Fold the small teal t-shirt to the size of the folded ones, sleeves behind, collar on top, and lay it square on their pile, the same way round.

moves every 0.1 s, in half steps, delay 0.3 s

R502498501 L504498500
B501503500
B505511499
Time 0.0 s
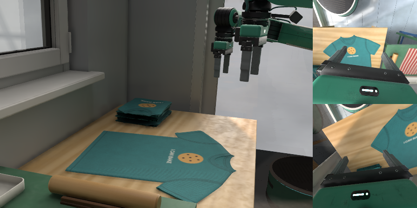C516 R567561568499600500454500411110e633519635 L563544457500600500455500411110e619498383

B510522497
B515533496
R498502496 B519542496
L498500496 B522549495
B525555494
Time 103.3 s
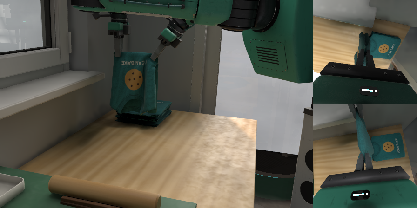C516 R499549568444581516528500596005e606501615 L466550578500600500528500596007e457493485

R507518513 L505516512
R507518516500500500500 L507516516
R507514520 L507516520499500502500
R509514521497500501500 L509514521
R510512524 L510512524497500501500
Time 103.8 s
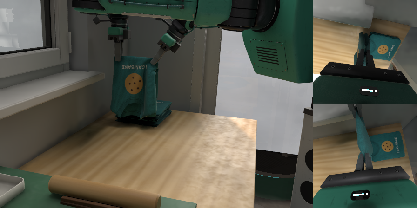C516 R500553571444582517528500596005e607504616 L466554581501600500528500596007e458495489

R511512525497500501500 L511510525497500501500e505496540
R511510525497500501500 L511510525497500501500
R513510526496500502500 L510508527496500502500
R511510525496500502500 L511510525
R511512525497500501500 L511512525497500501500
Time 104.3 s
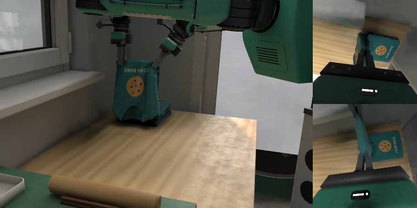C516 R502558578444582514528503596005e612507619 L468559588500600497528503596007e458495497

R511514525497500501500 L510512524497500501500
R511516522497500501500 L511514522
R511516522497502501500 L511514522499500502500
R509514521497500501500 L509514521499500502500
R510516519497500501500 L509516521497500501500
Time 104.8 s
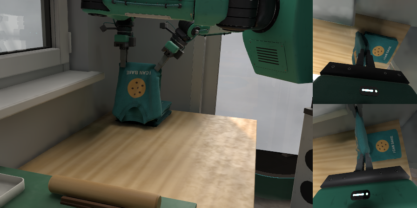C516 R504562585443582512528506596005e617510623 L470563595499600494528506596007e460496506

R511516520 L509516521497500501500
R511516520497500501500 L509516521
R509516521 L510516519499500502500
R509516521498500499500 L510516519
R511516520497500498500e513506505 L509516521497500501500
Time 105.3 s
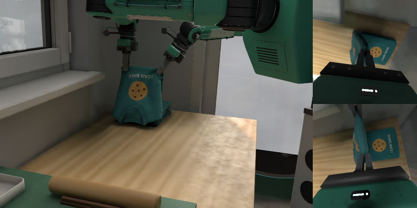C516 R506566591443582510528508596005e622514625 L472567601498600492528508596007e462498514

R511516520e513506505 L509516521
R509518521497500501500e511510504 L511516522499500502500
R509518521 L511516520499502502500
R511516522497500501500 L509516521499500502500
R511516520 L509516521499500502500
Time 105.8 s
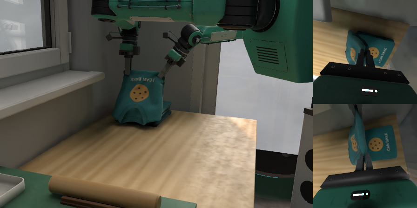C516 R508572597444582507528510596005e625516626 L474573607498600490528510596007e465500521

R510516519498500499500 L509514521499500502500
R509516521 L510514519499500502500
R511516522498502499500 L510516519499500502500
R511516520497502498500 L509518521499500502500e520506534
R510516519 L511516522499502502500
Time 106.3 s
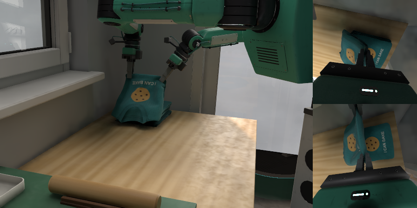C516 R510577603444583506528512595005e629519627 L476578613496599489528512595007e468503528

R509516521498500499500 L510516519499502502500
R510518519498500499500 L510518519498500503500
R510518519498500499500 L507516520
R510518519497500498500 L510516519
R510518519 L508518518499500502500
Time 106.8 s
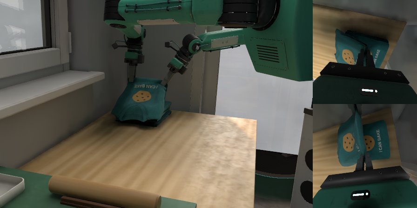C516 R511582609446584504528514595005e631520628 L477583619495599487528514595007e473505536

R510518519498498499500 L510518519
R511518518498498496500 L508518518498500503500
R509518517 L508518518
R509518517497500498500 L508518518501500503500
R510520519497500498500 L509518517501502503500
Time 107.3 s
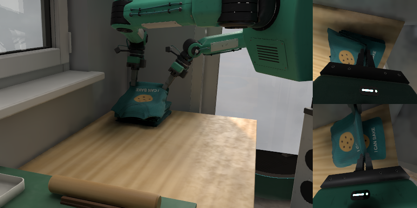C516 R513588614448585502528515595005e633523628 L479589624493599486528516595007e478509542

R510518519498500496500 L509518517500502504500
R509518517498500496500 L508516518498500503500
R509516517498500496500 L508514518498500503500
R507514516496500495500 L507514516500500504500
R508512514 L508514514500502504500
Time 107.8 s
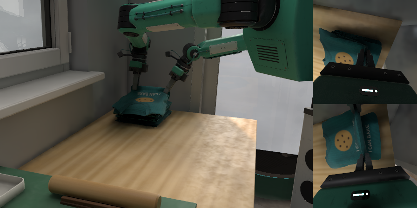C516 R515593619450587499528517595005e634526627 L480594629491598485528517595007e484512548

R507510511497500498500 L506510510500502504500
R507508511497500498500 L506508510500500504500
R506508510498500496500 L506508510500500504500
R505508507498498496500 L506506510498500503500
R506506506 L503504506498500503500
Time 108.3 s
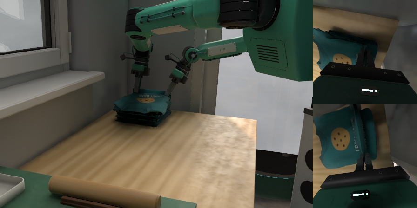C516 R516597624453588496528519594006e634528627 L481599634487598484527519594007e489515553

R506504506498500499500 L502504504
R504502505 L503502502501502503500
hold
L503498499
hold
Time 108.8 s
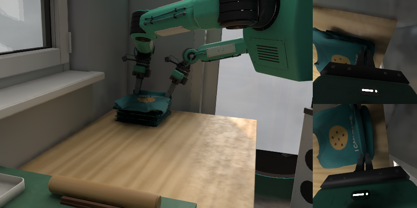C516 R517599625455589494527521594006e633529626 L482600636484597483528520594007e493517556

hold
R504500500498500499500 L503498499
R505502503497500498500 L504500500499500502500
R504502505497500498500 L505502503498500503500
R504502505497500498500 L506504506498500503500
R506504506497498498500 L506504506498500503500
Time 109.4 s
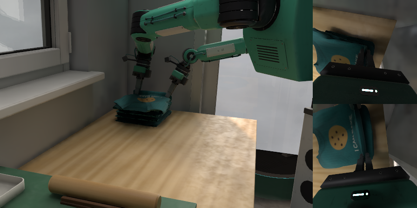C516 R517600626456589492528522594006e633529626 L482601636483597483527521594007e493517557

R508504507497498498500 L505504503497500505500
R507504504498500496500 L505502503
R504504505 L505502503499502502500
R503502502498500499500
hold
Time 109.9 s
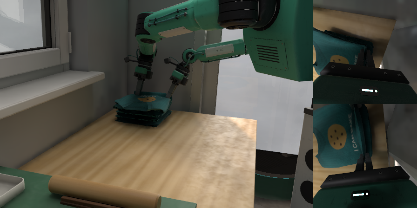C516 R518601627458590489527524593006e632530625 L483602638481596481527524593007e498518560

hold
L503498499500500500500
hold
hold
hold
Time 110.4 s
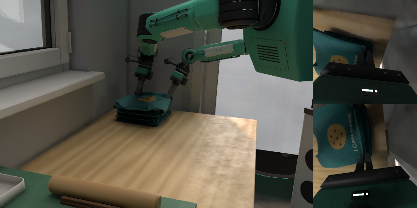C516 R518601628458590488527525593006e632530625 L483602638480596480527525593008e499519561

R503500502503500499513 L502500501502500501511
R502500504504500500525 L501500503502500501523
R502500504 L502498501
R502496501 L503494499
R503490502 L503490499
R504488505 L504488505
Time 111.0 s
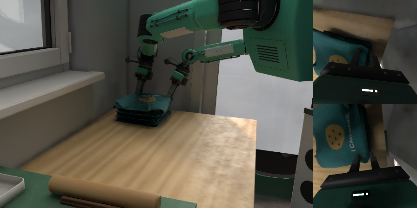C516 R518602629458590489527524593031e632530625 L483603639480596481527524593031e499519561

R506484510503502499500 L507484508503500499500
R507480513503502499506 L507480511504500500506
R505474512505500498500 L505472512507500499500
R506468510508500498507 L506466510508500498505
R505462507511500497500 L503462506511500497500
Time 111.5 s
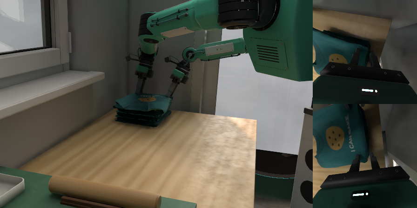C516 R519598631458590491528522593036e633528626 L484600641480596482527523594037e500518562

R504458505514500496505 L504458505512500495506
R501456503514500496500 L503458499514500496500
R501462498512500495507 L502462497514500496506
R500468496509500496500 L500468496509500496500e481480485
R500476496505500498500 L502474497505500498500
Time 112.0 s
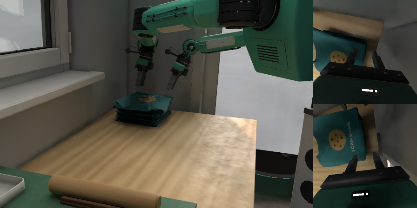C516 R520588633461592502528510595055e633520629 L484589643483598494528511595054e492512557

R504486498503500499500 L502486497503500499500
hold
hold
R501498498
hold
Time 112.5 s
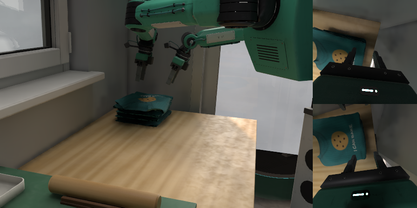C516 R520584633463593505529506596055e633516629 L484585643485599498528507596054e488508553

hold
R503498490501500503500 L499496493501500503500
R504498484 L494496485502500504500
R507498476502500504500 L488498477504500505500
R507498467504500505500 L482498471504502505500
R508500458505500507500 L477498464505502507500
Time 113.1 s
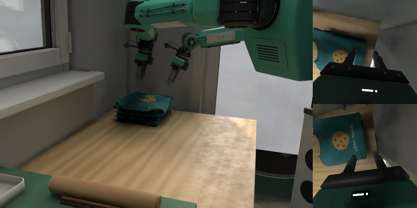C516 R520584631462592505529506596055e633516629 L483585642483599498528506596054e486508552

R509500452505500507500 L473498459504500509500
R509500448505500507500 L472498456504500509500
R507500447505500507500 L473498455505502507500
R507502447504500509500 L471500454505502507500
R508504449504500509500 L470500455505500507500
